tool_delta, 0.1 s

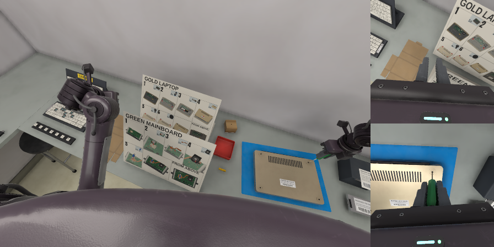R 630 689 248, 0 100 0, 100 0 -7, 18. L -289 482 400, -1 83 56, 100 0 1, 14. Base. Camera 812, 0 85 52, 100 0 0

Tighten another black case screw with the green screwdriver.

R499500502500500455482 L500500500 B500500500
